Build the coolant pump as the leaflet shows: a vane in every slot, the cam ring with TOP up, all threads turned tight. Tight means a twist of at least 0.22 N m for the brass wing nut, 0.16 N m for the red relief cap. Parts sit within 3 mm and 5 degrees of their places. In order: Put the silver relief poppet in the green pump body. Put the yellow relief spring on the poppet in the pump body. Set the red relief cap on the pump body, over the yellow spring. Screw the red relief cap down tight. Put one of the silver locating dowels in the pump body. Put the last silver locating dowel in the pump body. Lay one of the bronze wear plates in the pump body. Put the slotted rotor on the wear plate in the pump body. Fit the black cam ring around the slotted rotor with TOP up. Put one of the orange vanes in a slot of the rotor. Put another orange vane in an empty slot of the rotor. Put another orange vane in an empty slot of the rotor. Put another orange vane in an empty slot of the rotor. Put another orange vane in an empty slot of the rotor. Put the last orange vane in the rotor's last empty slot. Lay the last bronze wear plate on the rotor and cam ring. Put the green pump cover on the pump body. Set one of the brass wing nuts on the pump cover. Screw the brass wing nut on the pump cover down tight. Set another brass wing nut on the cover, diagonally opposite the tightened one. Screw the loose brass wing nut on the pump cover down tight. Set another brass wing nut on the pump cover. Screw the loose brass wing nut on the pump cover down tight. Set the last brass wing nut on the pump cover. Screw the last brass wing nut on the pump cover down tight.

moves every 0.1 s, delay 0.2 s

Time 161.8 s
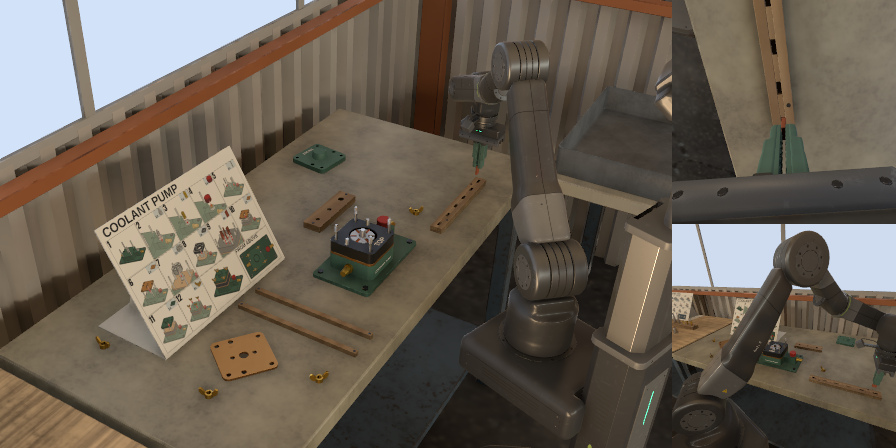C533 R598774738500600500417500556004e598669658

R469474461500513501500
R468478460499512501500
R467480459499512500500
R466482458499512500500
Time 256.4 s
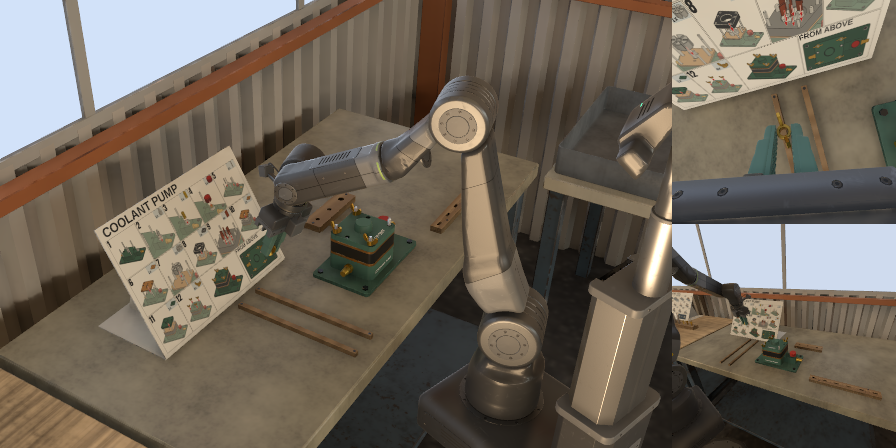C533 R470753607467593513565513575015e554649558

R542497536503499504500
R542497536504499504500
R542497534504499503500
R543497534505499503500
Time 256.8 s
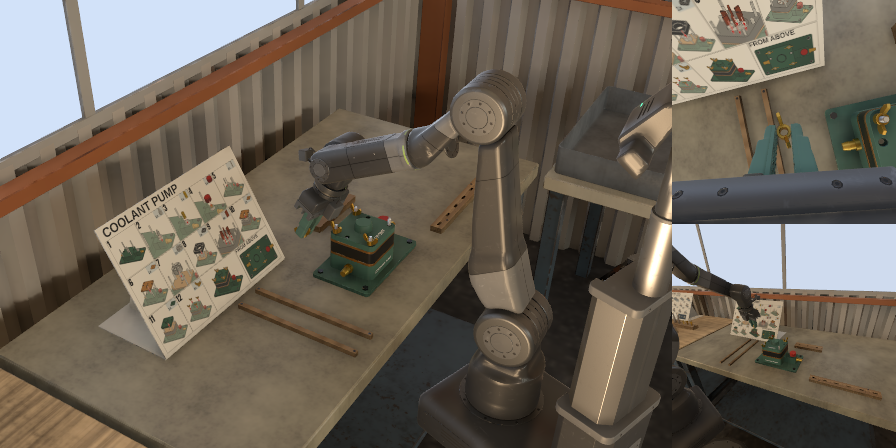C533 R487752623461591515562514577015e564647560

R544499533506499503500
R545499532507499504500
R546499531508499504500
R546500530508499503500
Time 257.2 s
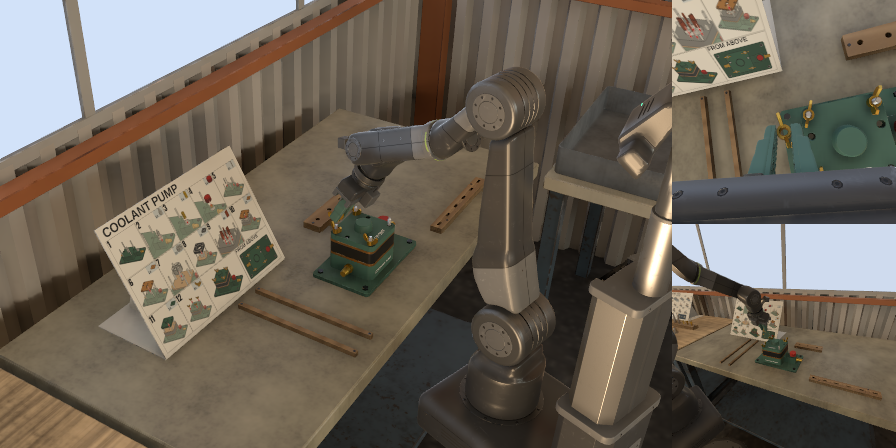C533 R505751637456587521560512579015e571646561

R547503527509498503500
R545505523510498503500
R535508515509498503500
R523510507507498503500
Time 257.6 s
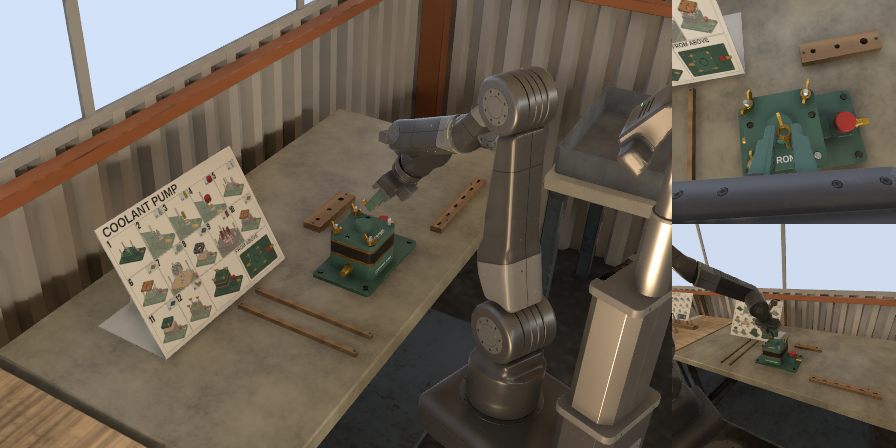C533 R525752650450581530557505582015e577645563

R511508502
hold
hold
hold
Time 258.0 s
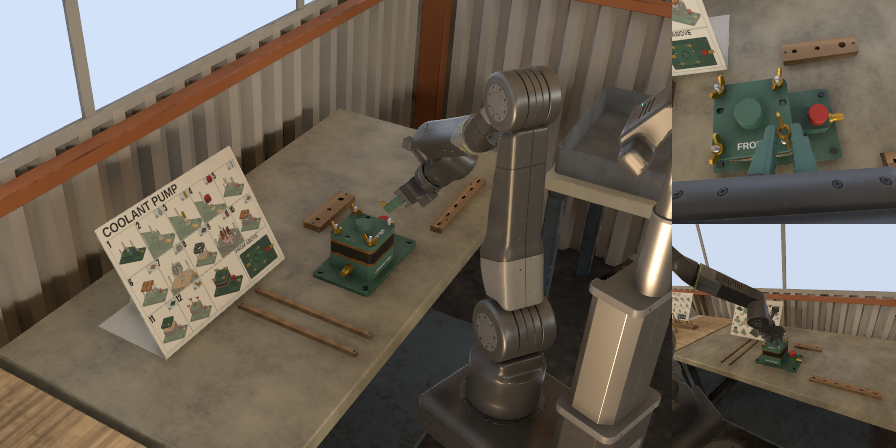C533 R534755653446577535555501583015e579646565

R500500499501500500500
hold
R501503498
R502510497
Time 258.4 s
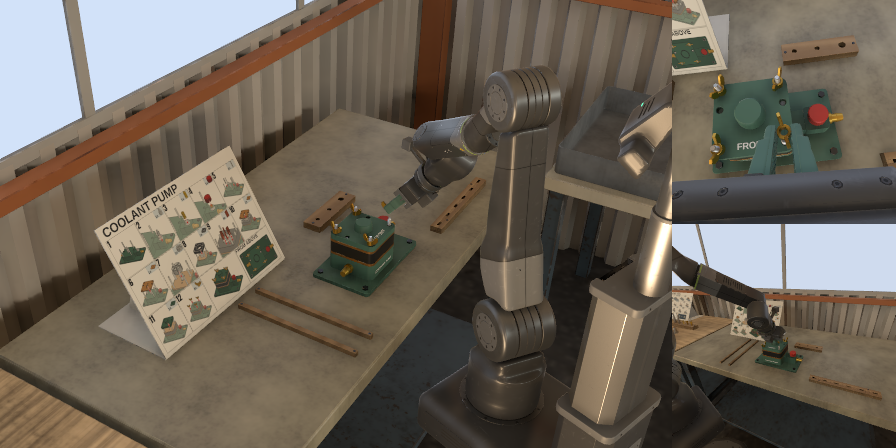C533 R534755653446576536555500583015e579646565

R502514497
R501513498
R501511499
R501511499
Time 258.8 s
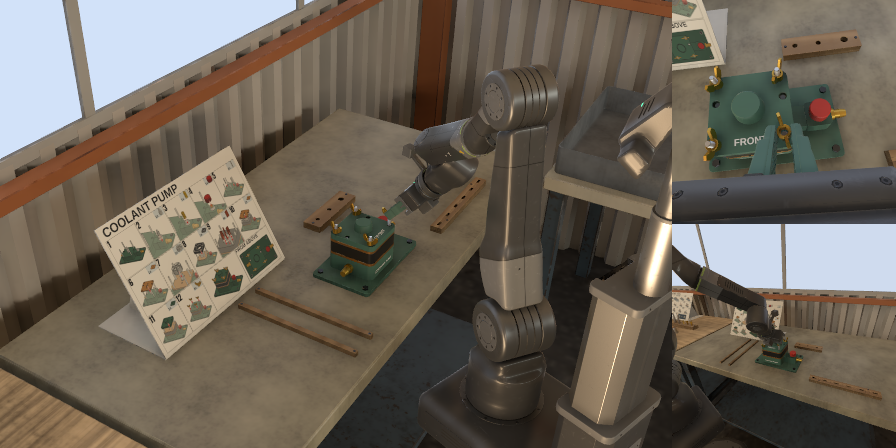C533 R534760652446576536555500583015e578646568

R500508499
R500504500
hold
hold
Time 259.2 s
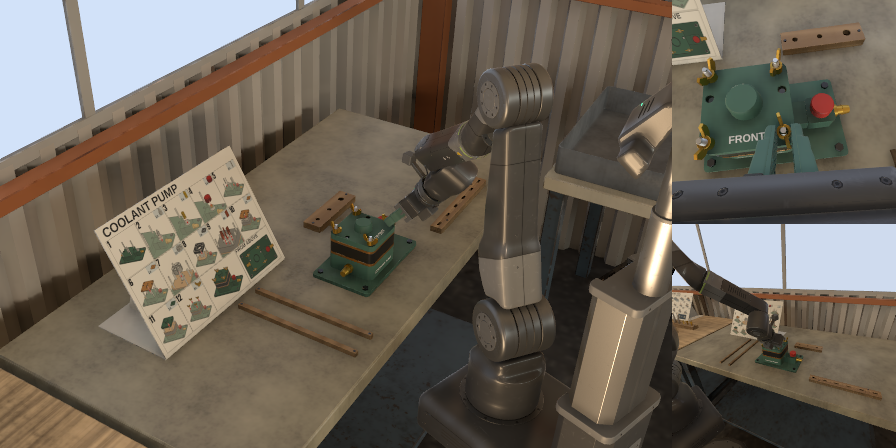C533 R534764652446576536555500583015e577647571

R501500499500500500525
hold
hold
hold
hold
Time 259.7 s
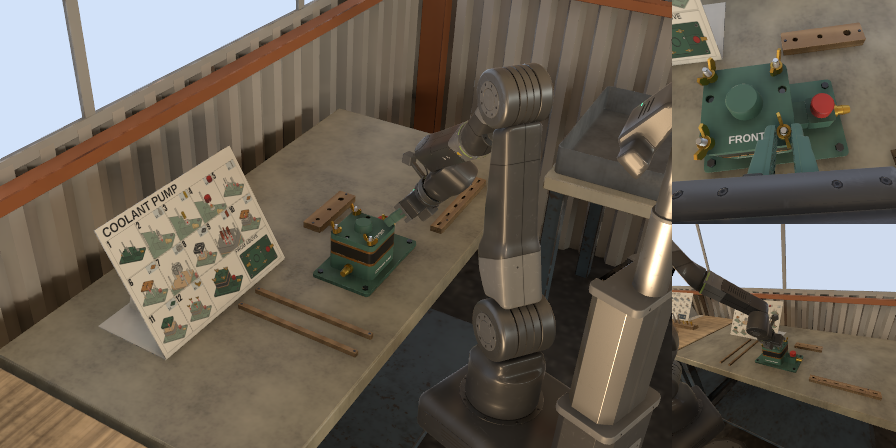C533 R534764652446576536555500583025e577647571

hold
R500500500498500497500
R500500500495500493500
R499500500493500489500
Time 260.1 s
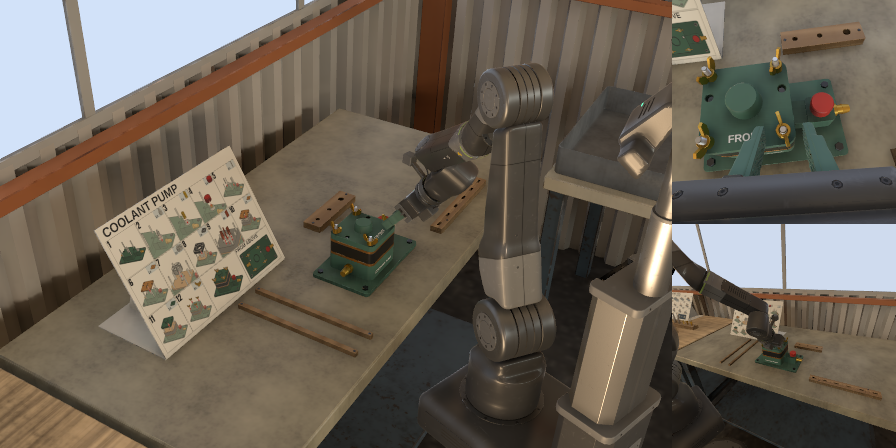C533 R534764652447577535555500583040e577647571

R499499501492500487500
R500499501491500486500
R501499501491500486500
R501499501490500486500
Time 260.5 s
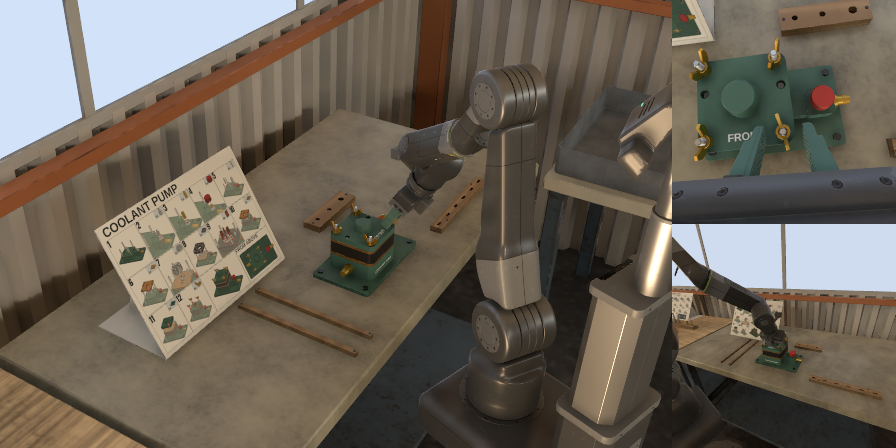C533 R534764653460588526555500583040e574647572

R501498501490500486500
R501498501491500486500
R501498500491500486500
R501498500491500487500
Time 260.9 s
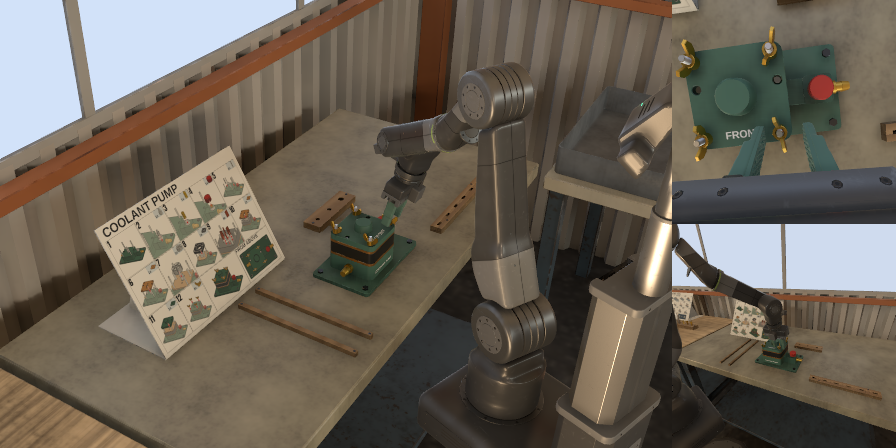C533 R535763653480597513555500583040e570649575

R501498500492500488500
R498498504495500491500
R492499511
R492500516
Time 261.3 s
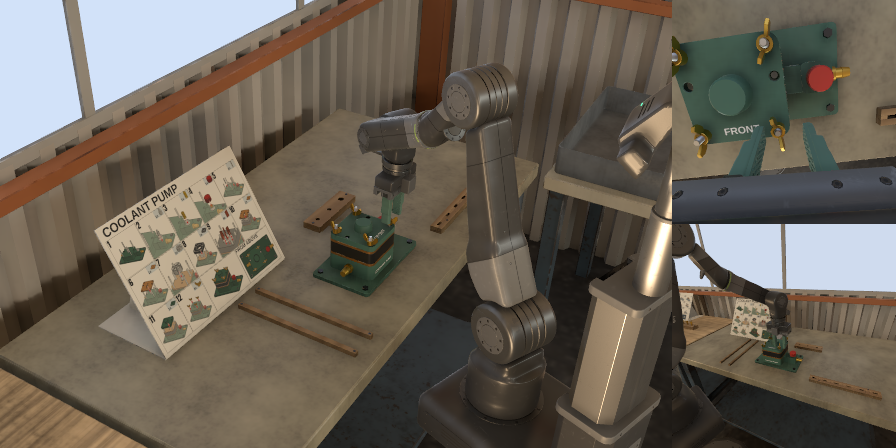C533 R535763654498600501555500583040e564652581

R499500518
R508499515
R516499509500500500500
R521499501
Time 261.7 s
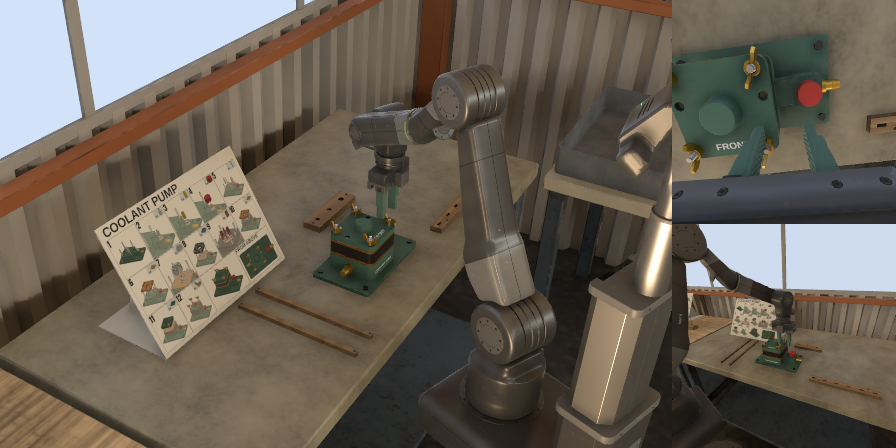C533 R533763660500600500555500583040e561655586

R522500493
R519499486
R513499480
R502499479500500500500
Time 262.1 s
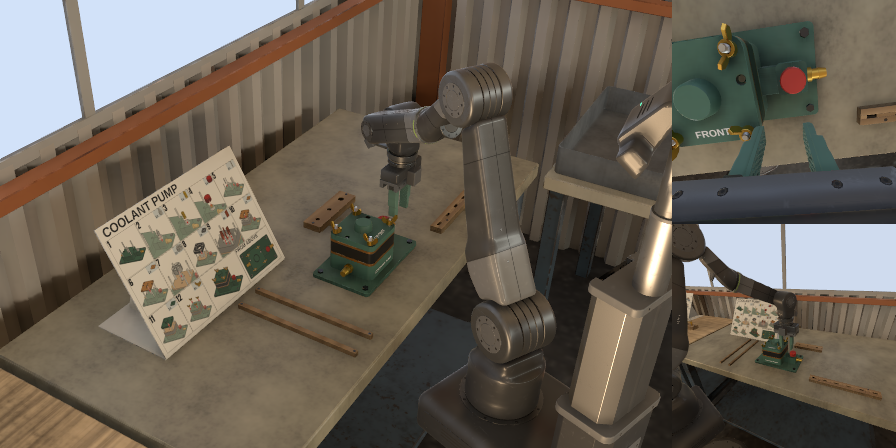C533 R541763660500600500555500583040e563654587

R492500482
R485500489
R480500496
R479500505
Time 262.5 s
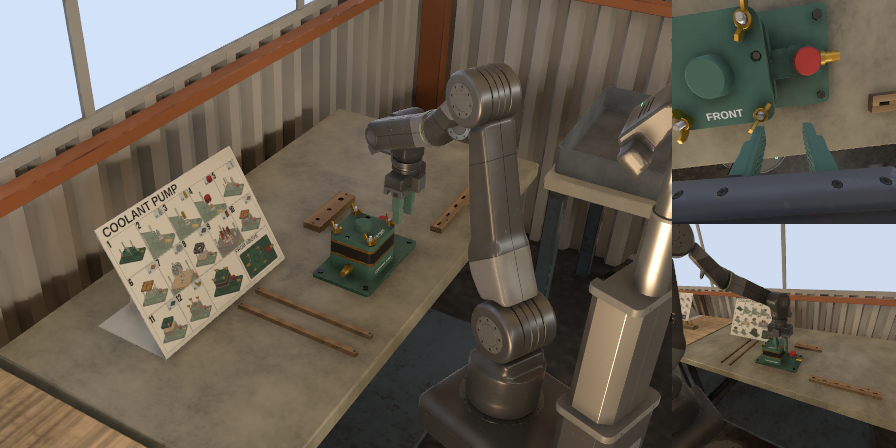C533 R541763653500600500556500583039e566651581

R481500513
R488500518
R498500519
R508499515
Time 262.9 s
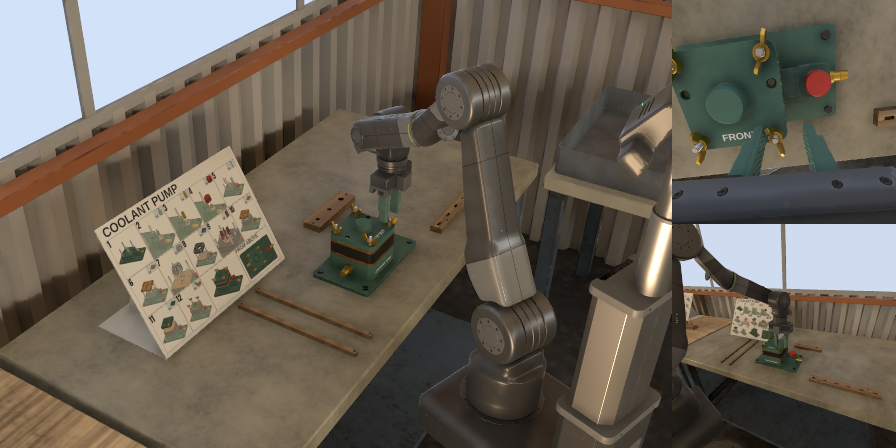C533 R533763657500600500555500583040e562653584

R516499510
R521499502
R523499493
R519499485
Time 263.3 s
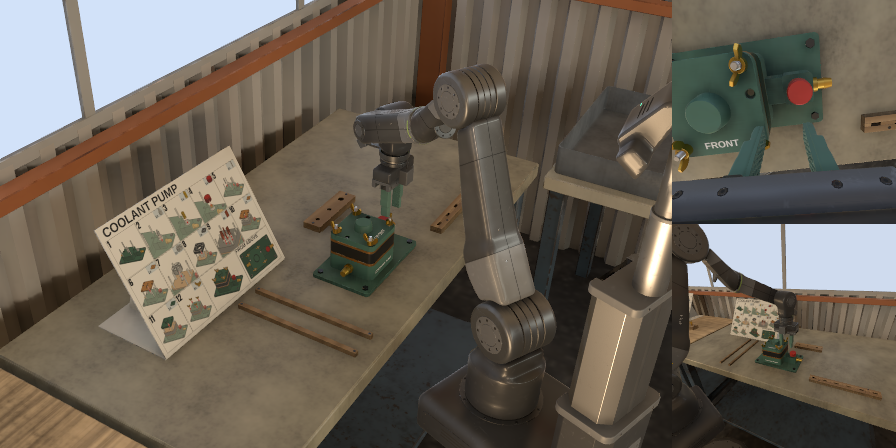C533 R535763662500600499555501583040e561655588

R513500480
R502500480
R492500483
R485499488
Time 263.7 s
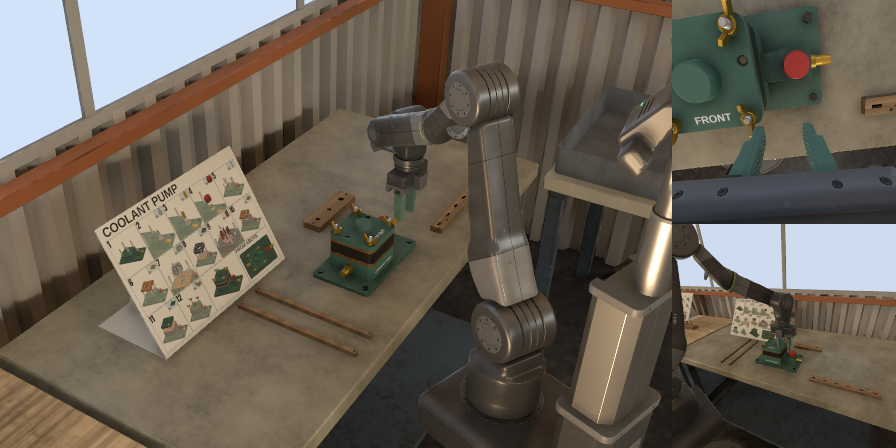C533 R543763656500600500556500583039e565652584

R480499496
R479499505
R481500513
R488500518
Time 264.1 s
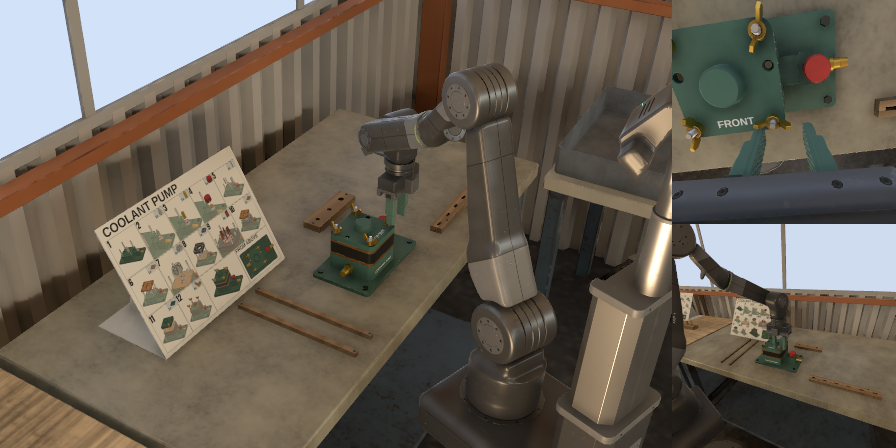C533 R537763653500600500555500583039e564652581

R498500519
R508500515
R515499510
R521499503
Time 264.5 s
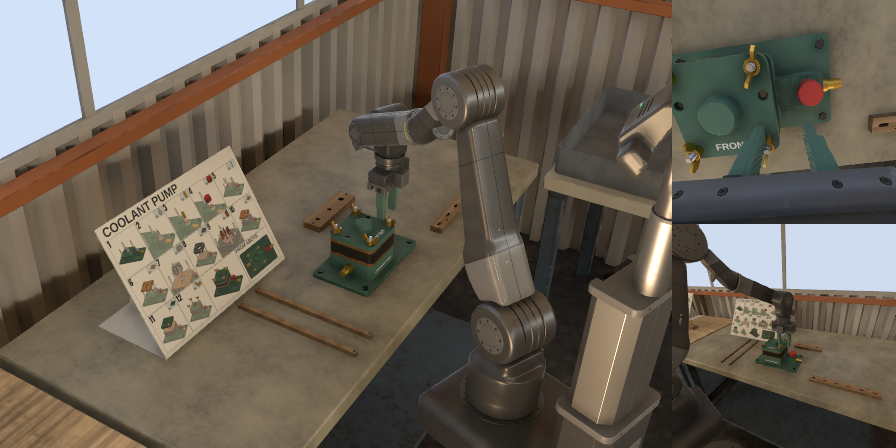C533 R533763660500600499555501583040e560655587

R523499493
R519499485
R513500480
R502500480
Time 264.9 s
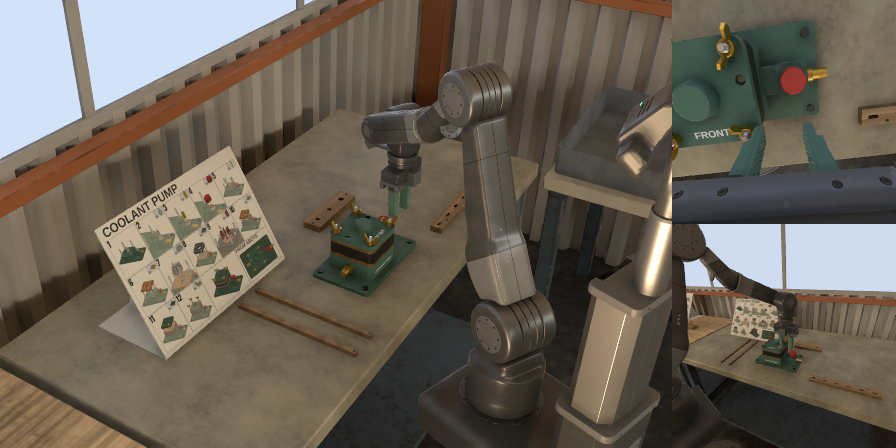C533 R541763660499600500556500583040e563654587

R492500482
R485499489
R480499497
R479499506
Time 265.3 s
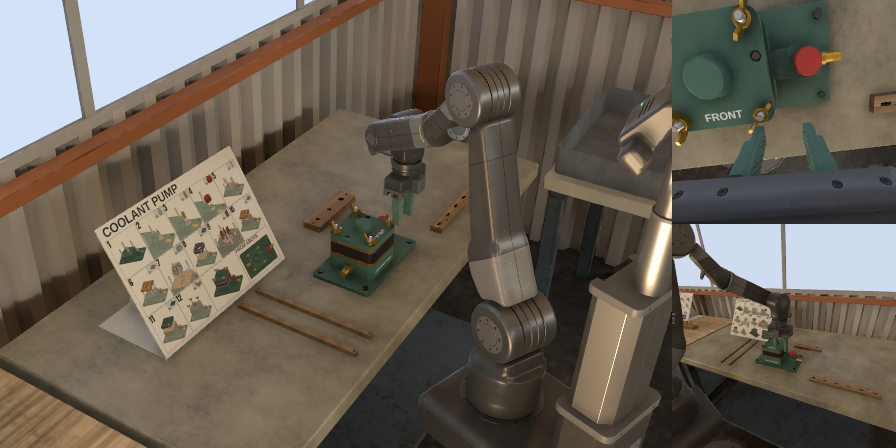C533 R541764653500600500556500583039e565652582

R481500513
R489500517
R499500518
R509500515
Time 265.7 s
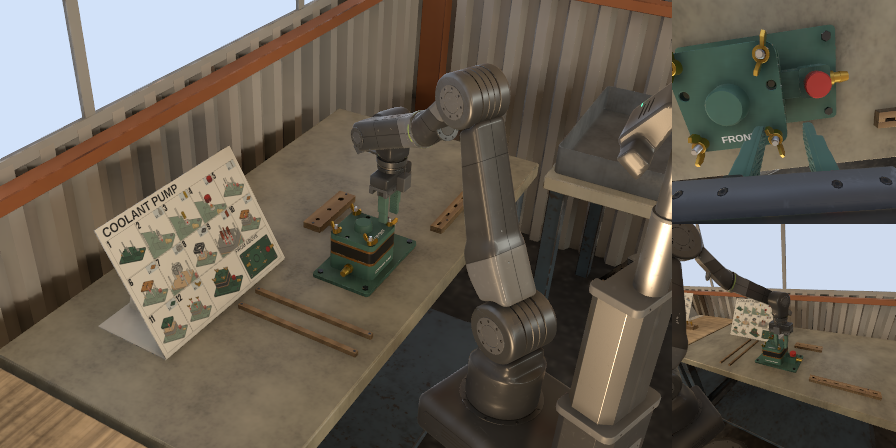C533 R533764657500600500555500583040e562653584

R516499510
R521499502
R522499492
R518500485
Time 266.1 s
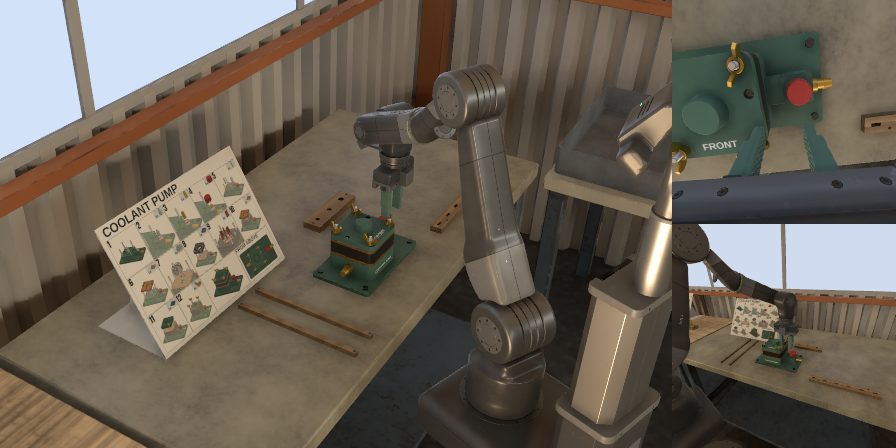C533 R536764662500600500555500583040e561655588

R512500480
R502500480
R493499482
R485499489
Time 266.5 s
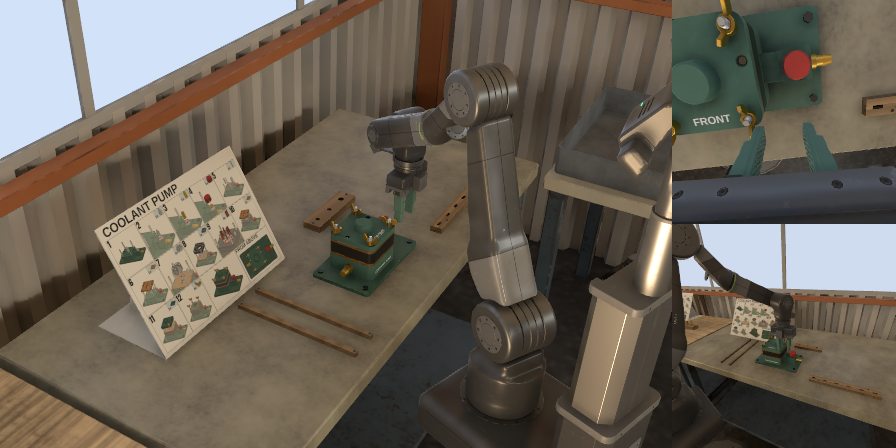C533 R543764656500600500556500583039e565653584

R480499497
R478500505
R481500513
R487500514
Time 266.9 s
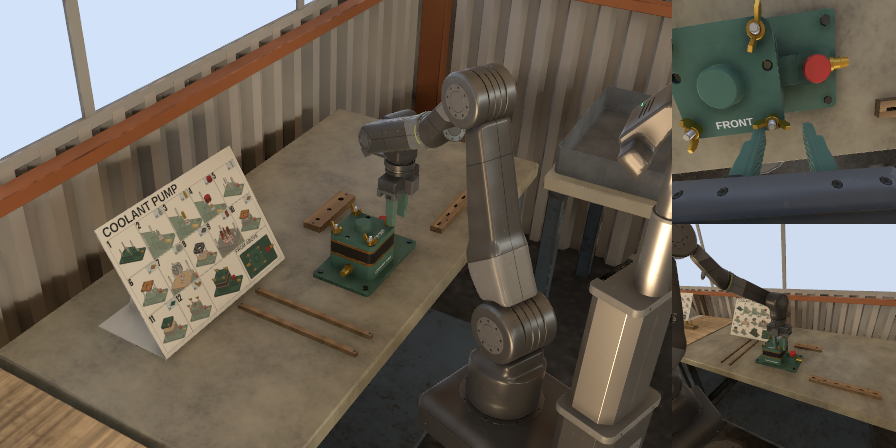C533 R537764653500600500555500583040e564652582

R494499508
R499499501
hold
hold
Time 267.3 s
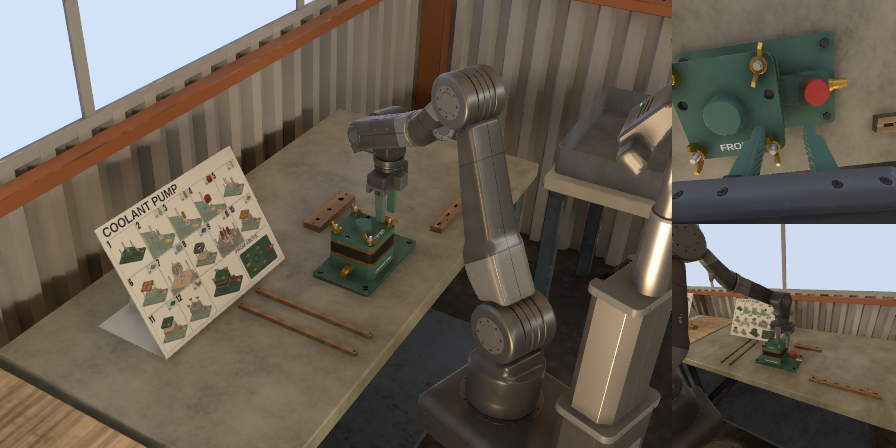C533 R532764658500600500555500583040e560654586

hold
R503501494
R505503488
R505504486
R505504488
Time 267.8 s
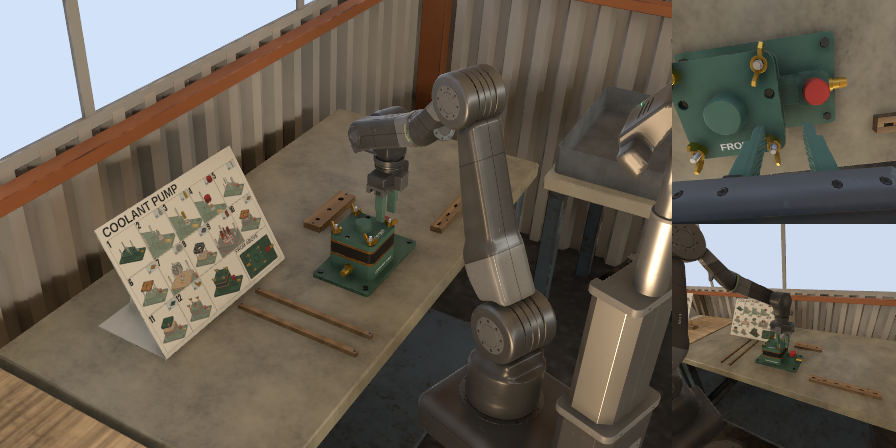C533 R532764657500600500555500583040e561654585

R503502492
hold
hold
R501500499500500500460
